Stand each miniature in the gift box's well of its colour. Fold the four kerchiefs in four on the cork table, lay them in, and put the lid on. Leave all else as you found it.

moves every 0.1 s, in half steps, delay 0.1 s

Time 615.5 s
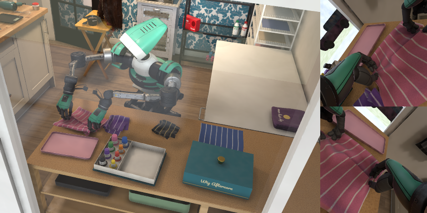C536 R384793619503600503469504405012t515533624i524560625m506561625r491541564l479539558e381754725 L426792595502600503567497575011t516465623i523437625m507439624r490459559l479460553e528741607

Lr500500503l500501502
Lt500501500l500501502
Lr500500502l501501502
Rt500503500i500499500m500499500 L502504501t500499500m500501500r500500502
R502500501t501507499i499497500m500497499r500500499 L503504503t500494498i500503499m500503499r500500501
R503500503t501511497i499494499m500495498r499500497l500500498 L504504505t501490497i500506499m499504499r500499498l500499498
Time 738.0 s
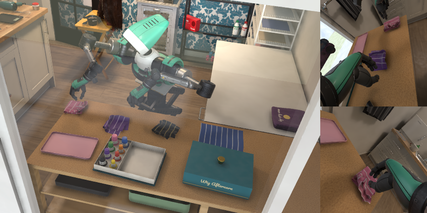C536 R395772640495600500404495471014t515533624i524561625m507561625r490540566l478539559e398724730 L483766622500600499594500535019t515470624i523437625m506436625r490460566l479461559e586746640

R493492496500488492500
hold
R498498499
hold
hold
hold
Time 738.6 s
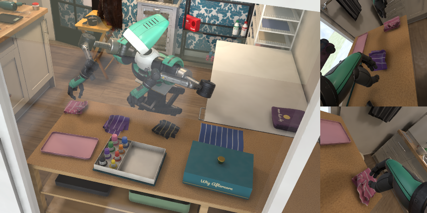C536 R394770639500600500406500465014t515533624i524561625m507561625r490540566l478539559e396724732 L483766622500600499594500535019t515470624i523437625m506436625r490460566l479461559e586746640

R499504502501506496500t500493500i500506500m500506500
R497508503499512490500t500488500i500512500m500512500
R493512504500520485500t500488500i500512500m500512500
R489514505502526483500
R487516506501530481500
R487518506501530481500
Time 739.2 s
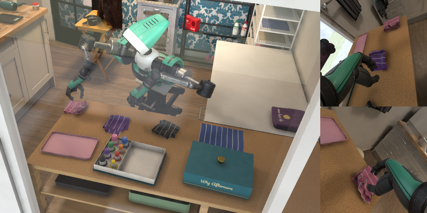C536 R393772639509600500403508476038t515520624i524574625m507574625r490540566l478539559e396726730 L483766622500600499594500535019t515470624i523437625m506436625r490460566l479461559e586746640

R487518506501528481500
R490516507500528479500
R490516507500530479500
R488518508501530481500
R489518505501528481500
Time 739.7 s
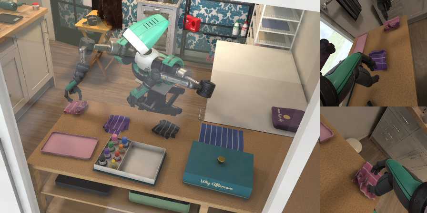C536 R391777641525597496403526502040t515519624i524574625m507574625r490540566l478539559e396730729 L483766622500600499594500535019t515470624i523437625m506436625r490460566l479461559e586746640

R489518505501528481500e499510498
R491516507501528481500
R491516507502526483500
R497520503501516489500
R501528502
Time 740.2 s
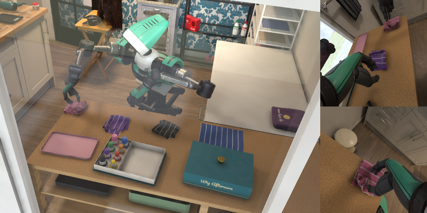C536 R389781642539591488412541524040t515519624i524574625m507574625r490540566l478539559e395733727 L483766622500600499594500535019t515470624i523437625m506436625r490460566l479461559e586746640

R502526501
R502518501
R505508496
R510502491
R517500485
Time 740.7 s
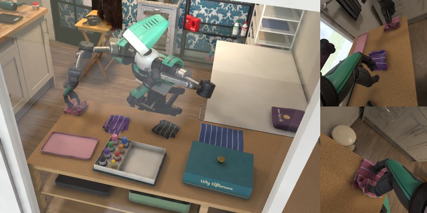C536 R389786642540591488413542527040t515519624i524574625m507574625r490540566l478539559e395736727 L483766622500600499594500535019t515470624i523437625m506436625r490460566l479461559e586746640

R520500482
R521498480
R521498480
R522498481
R522498481
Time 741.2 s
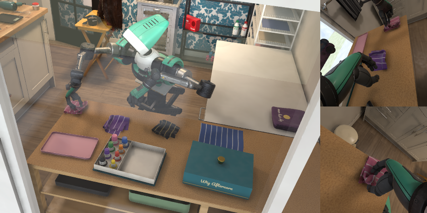C536 R394786637540591488413542527040t515519624i524574625m507574625r490540566l478539559e398736722 L483766622500600499594500535019t515470624i523437625m506436625r490460566l479461559e586746640

R521498480
R523498479
R523498479e520494482
R522496481
R520496482
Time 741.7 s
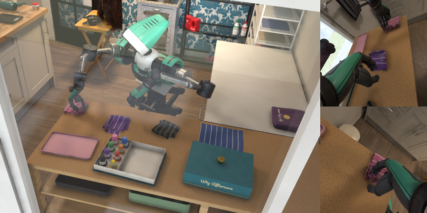C536 R399786632540591488413542527040t515519624i524574625m507574625r490540566l478539559e402736717 L483766622500600499594500535019t515470624i523437625m506436625r490460566l479461559e586746640

R517496485
R513498488
R509498493
R505498496
hold
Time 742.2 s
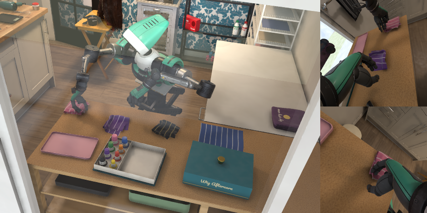C536 R403785629540591488413542527040t515519624i524574625m507574625r490540566l478539559e406736714 L483766622500600499594500535019t515470624i523437625m506436625r490460566l479461559e586746640

hold
hold
R502484499501496502500
R505468496499492504500
R512454492500488508500
R516454489501482510500
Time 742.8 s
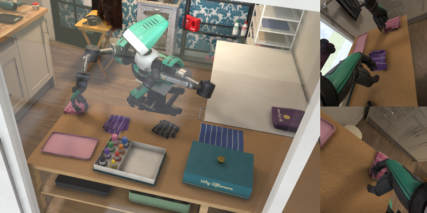C536 R404782628539591489412541525040t515519624i524574625m507574625r490540566l478539559e407735713 L483766622500600499594500535019t515470624i523437625m506436625r490460566l479461559e586746640

R516466489501476512500
R510480491497470513500
R510490493497468511500
R509490493497468511500e496486509
R510490493497468511500e498482509
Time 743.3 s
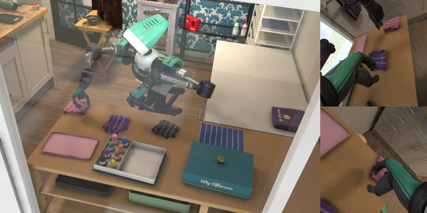C536 R407775626532595496405532505040t515519624i524574625m507574625r490540566l478539559e409731713 L483766622500600499594500535019t515470624i523437625m506436625r490460566l479461559e586746640

R510490493497468511500e496486509
R512492492497468511500
R512490490497468511500
R512490490497470511500
R514490492497470511500
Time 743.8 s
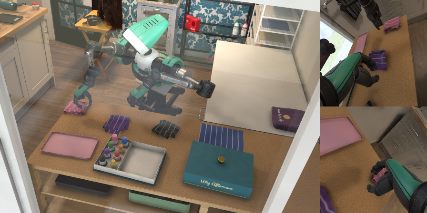C536 R409773624523597501405522477040t515519624i524574625m507574625r490540566l478539559e408728714 L483766622500600500594500535019t515470624i523437625m506436625r490460566l479461559e586746640

R514492492497468511500
R514492492497468511500
R512492492497468511500
R512492492497468511500
R510492493496472509500
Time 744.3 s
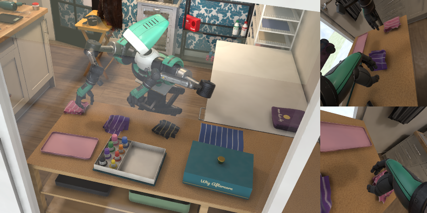C536 R412771622512599504413512452040t515519624i524574625m507574625r490540566l478539559e407727716 L483766622500600499594500535019t515470624i523437625m506436625r490460566l479461559e586746640

R511492495496476507500
R509494495498482507500e496492507
R505496496499486504500e499492504
R504498499
hold
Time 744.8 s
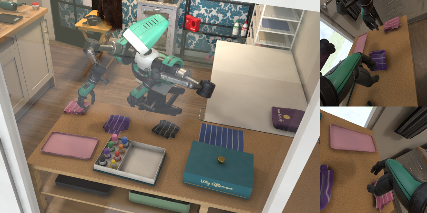C536 R414770621504600504424506436040t515519624i524574625m507574625r490540566l478539559e406726718 L483766622500600499594500535019t515470624i523437625m506436625r490460566l479461559e586746640

hold
hold
R490500507501506498500t500497500i500503500m500503500
R477500513502512493500t500493500i500507500m500507500
R460504521504520491500
R453506525505526486500
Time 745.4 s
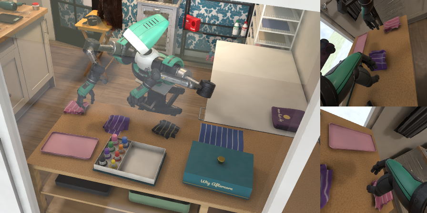C536 R412770622506600504422508438046t515517624i524578625m507578625r490540566l478539559e405726718 L483766622500600499594500535019t515470624i523437625m506436625r490460566l479461559e586746640

R448506529506530486500
R446506530506530486500
R446506531508528485500
R446506531508530485500e491502511
R448506529506530486500
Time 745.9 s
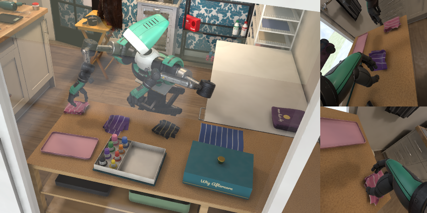C536 R400772629520598506411520459054t515513624i524581625m507581625r490540566l478539559e401729722 L483766622500600499594500535019t515470624i523437625m506436625r490460566l479461559e586746640

R448506529506530486500
R450506528506528486500
R454508529506528486500
R454512529504528484500
R454516529503528482500
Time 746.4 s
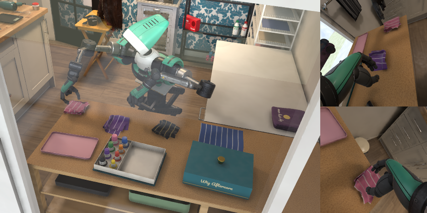C536 R388774636533594505407534483054t515513624i524581625m507581625r490540566l478539559e399731723 L483766622500600499594500535019t515470624i523437625m506436625r490460566l479461559e586746640

R457520531501528481500
R459524530501528481500
R462526529499528482500
R466528528499526482500e484512519
R472530525499526482500e486514518
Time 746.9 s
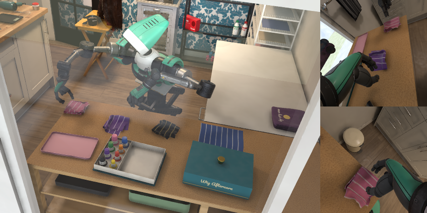C536 R378779643548587495413549506054t515513624i524581625m507581625r490540566l478539559e395735727 L483766622500600499594500535019t515470624i523437625m506436625r490460566l479461559e586746640

R473532522500522484500
R480540516498514486500
R482544511497506490500
R490540507498502494500
R495528504499500496500
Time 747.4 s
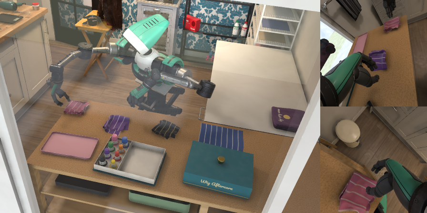C536 R372788647558580486422560518054t515513624i524581625m507581625r490540566l478539559e391740731 L483766622500600499594500535019t515470624i523437625m506436625r490460566l479461559e586746640

R498514501
R500504500
hold
hold
hold
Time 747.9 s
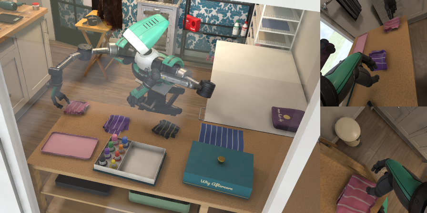C536 R371792647560579486423561518054t515513624i524581625m507581625r490540566l478539559e391743731 L483766622500600499594500535019t515470624i523437625m506436625r490460566l479461559e586746640

R504500499499500498500t500507500i500494500m500495500
R508500498t500512500i500489500m500489500
R514502498499500498500t500502500i500499500m500498500
R518502497499500498500t500506500i499498500m500498500r500500499l500500499
R520502497499500496500t500501500i500498500m500498500r500499500l501500500
R517502495499500496500t500503500i500495500r500500501
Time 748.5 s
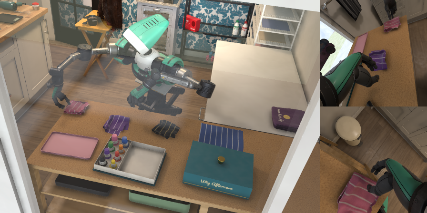C536 R373792647561578486424562518041t515520624i524576625m507576625r490540566l478539559e391743731 L483766622500600499594500535019t515470624i523437625m506436625r490460566l479461559e586746640

R516500498499500496500t500502500i500495500m500496500r500500501
R514498498t500505499i500498500m500498500r500501500
R506494498t501513498i499495499m499495499r500500497l500500498
R502492499t500501500i500499500m500499500r500500499l499500500
Rt500505499i500496499m500496499r500500499l500500499
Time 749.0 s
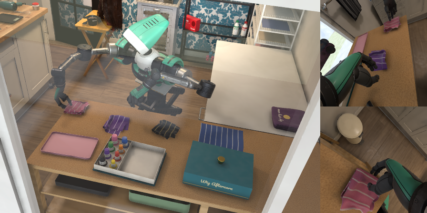C536 R377792646562577485425564518027t515527624i523569625m506570625r490540566l479539559e390743732 L483766622500600499594500535019t515470624i523437625m506436625r490460566l479461559e586746640

Rt499494501i501502501m500501501r500500502l500500501
Rr500500501
Rt500495501
hold
hold
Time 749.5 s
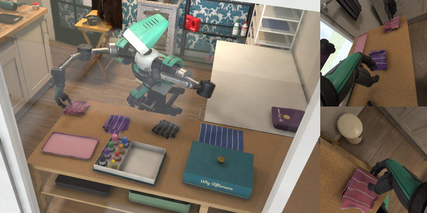C536 R377791646562577485425564517030t515525624i524570626m506569625r490540566l479539559e390743732 L483766622500600499594500535019t515470624i523437625m506436625r490460566l479461559e586746640

R498500501t500505500i500494500m500495500
R496500501
R496502501t500505500i500493500m500495500
Rt500504500i500493500m500495500
R498502501t500504500i500493500m500495500
R496502501t500504500i500493499m500495500
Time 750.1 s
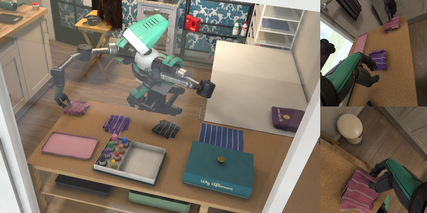C536 R376792646562577485425564517015t515531624i524560626m506562626r490540566l479539559e390743731 L483766622500600499594500535019t515470624i523437625m506436625r490460566l479461559e586746640

R496502501t500504500i499493499m500500499
Rt500504500i499493499
R499500502t500504500i499500500m500502500
R499500502t500504500
R496502501t500504500
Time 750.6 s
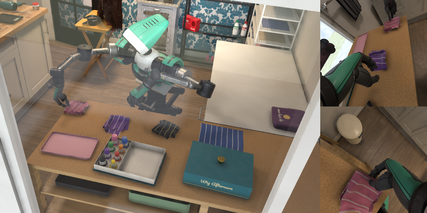C536 R375792646562577485425564518006t515537624i523554626m506562625r490540566l479539559e390744731 L483766622500600499594500535019t515470624i523437625m506436625r490460566l479461559e586746640

Rt500504500
R498500501t500504500
Rt500505500
Rt500505500
Rt500505500
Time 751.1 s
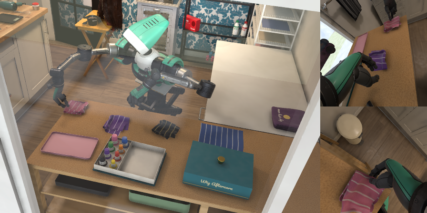C536 R375793646563577485425564517002t515542625i523557626m506562625r490540566l479539559e390744731 L483766622500600499594500535019t515470624i523437625m506436625r490460566l479461559e586746640

Rt500503499i500497499m500499500
Rt500506497i500494498m500496499r500500499l500500499
Rt501512496i499490498m500492498r500500497l501500497
R496498501t501514495i498490497
R492496502i498491497m500494498r500500497l501501497
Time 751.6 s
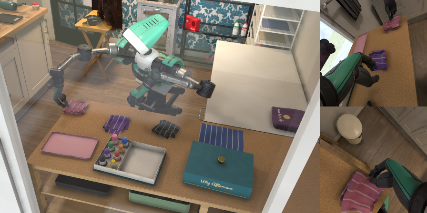C536 R375793646563577485425564517000t515543625i525556626m506558625r490540564l479539557e390744731 L483766622500600499594500535019t515470624i523437625m506436625r490460566l479461559e586746640

R488496503r500500497l501500498
R487498504r500500497l500500498
R485500504r500500497l500500498
R485500504r500500497l500500498
R487500504l500501498
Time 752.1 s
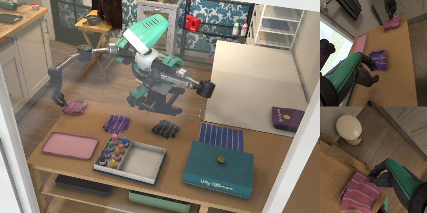C536 R372792647563577485425564517000t515543625i525555626m507558625r490540560l479540554e391744731 L483766622500600499594500535019t515470624i523437625m506436625r490460566l479461559e586746640

R487500504r500501498l500501498
R488498503
Rl500501499
Rr499501499
Rl500501499
Rr499501499
R501500502m499496498
